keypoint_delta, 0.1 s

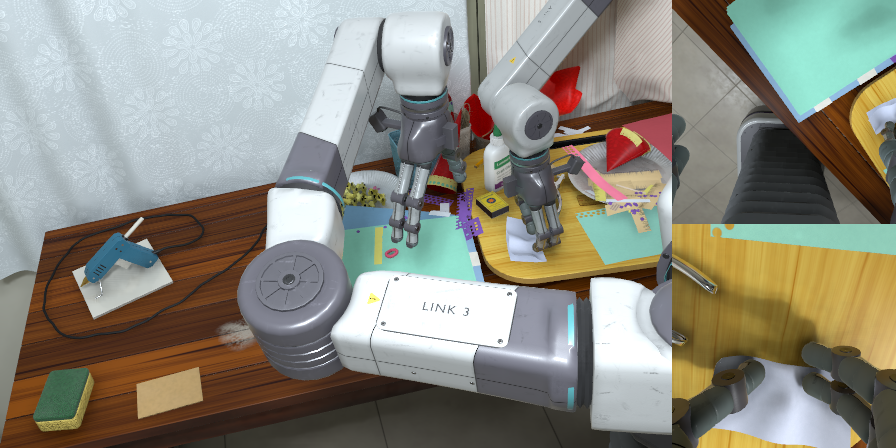R 211 870 1004, 9 100 0, 26 -2 -96, 25, tips 0 -22 145, 12 20 146, -12 20 146. L 37 660 850, 0 100 0, 58 0 81, 126, tips 0 75 145, 12 -74 147, -12 -74 147. Camera 917, -9 62 78, 99 14 0

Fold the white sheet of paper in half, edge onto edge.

R501507500498500504501499495t500500500i500500500m500500500 L500500500
